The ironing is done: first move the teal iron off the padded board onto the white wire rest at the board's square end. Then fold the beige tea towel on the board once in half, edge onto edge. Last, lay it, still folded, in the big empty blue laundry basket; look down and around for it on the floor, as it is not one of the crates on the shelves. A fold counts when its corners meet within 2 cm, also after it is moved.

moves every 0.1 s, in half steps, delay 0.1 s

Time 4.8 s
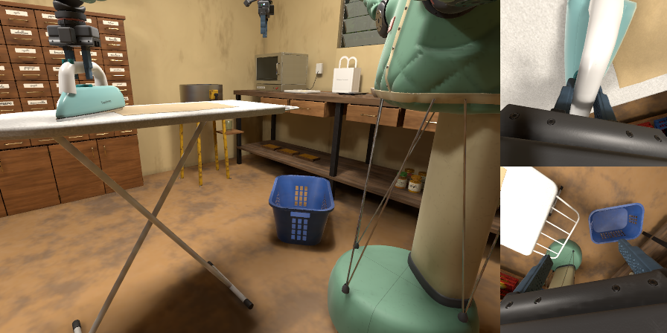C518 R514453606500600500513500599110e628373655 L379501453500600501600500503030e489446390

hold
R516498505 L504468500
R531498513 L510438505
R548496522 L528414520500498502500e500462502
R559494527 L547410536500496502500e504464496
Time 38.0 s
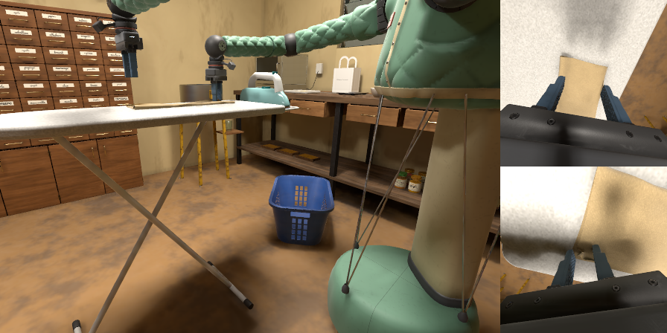C518 R461525561499600500463500407030e554458645 L397500494500600499440500580061e487444403

R502494498502500500485
R502492498
R502494498500500500494
R502494498500500500494
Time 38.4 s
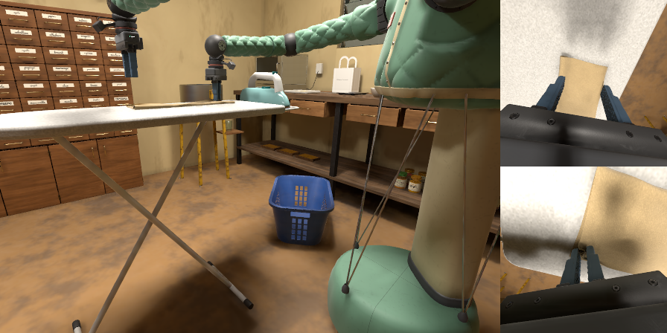C518 R461524561500600501463501407012e554458645 L397500493500600499440500580061e487444403

R502496498500500500495
hold
hold
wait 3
R504496500
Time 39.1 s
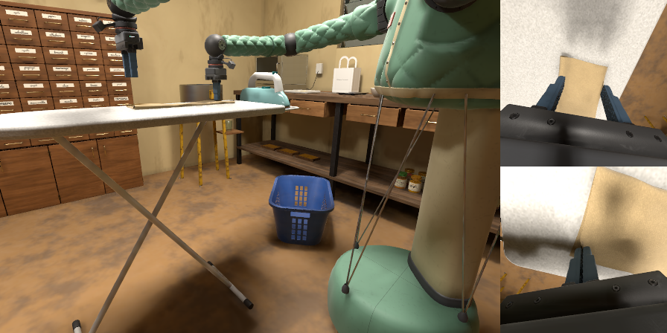C518 R461524561500600500463500407002e554458645 L397500493500600499440500580061e487444403

hold
hold
hold
R503488506
R503482516
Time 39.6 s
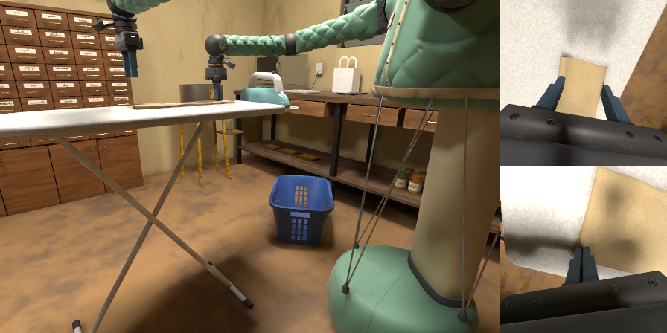C518 R461524561500600500463500407002e554458646 L397500493500600499440500580061e487444403

R504492520
R506510518500502500511
R503512510
hold
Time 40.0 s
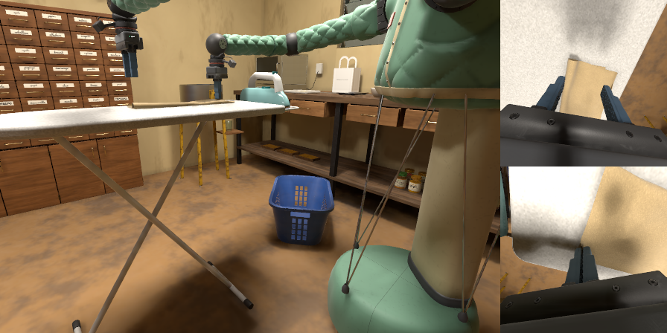C518 R462523565500600500462500407002e557457647 L397500494500600499440500580061e487444403

R502498498
R504498500
R509498513
R512494527
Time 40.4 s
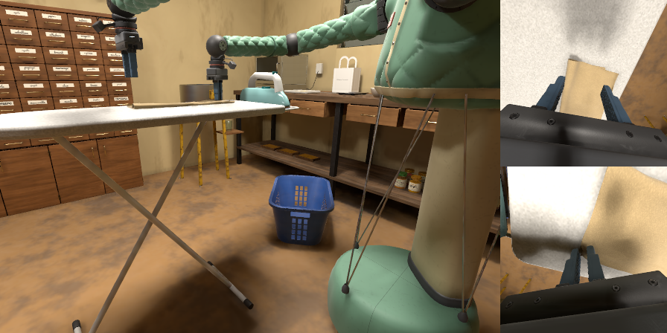C518 R462524565500600500462500408013e557458648 L397500493500600499440500580061e487444403

R514474527500502500500e515490513
R513450511500508500519e507480507
R514432481500524500500e492478497
R518428452500542500538e477480486
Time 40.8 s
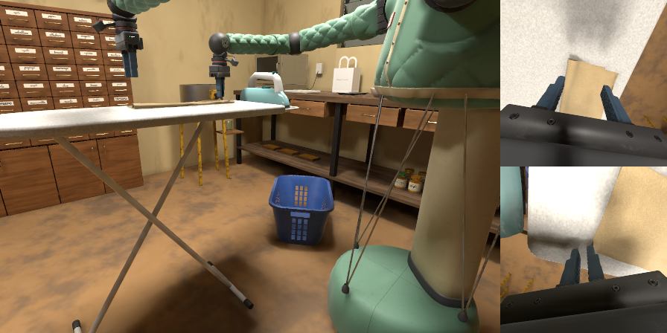C518 R464519570500600500460500409013e561455651 L397500494500600499440500580061e487444403

R520430436500554500500e466482477
R520434432500556500512 L502498498
R519446442500546500500
R514460459500534500500
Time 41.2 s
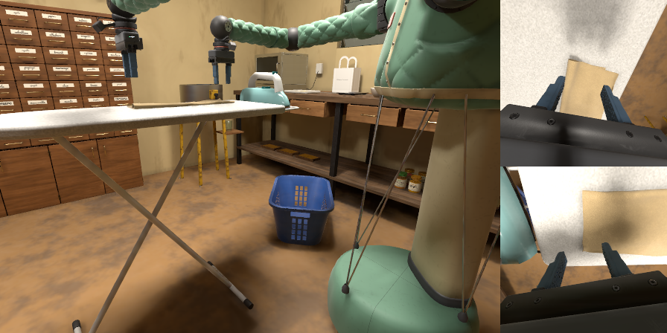C518 R468505559499600500431500428060e557450648 L397500493500600499440500580061e487444403

R508478477500518500500
hold
R502498498 L502498498
hold
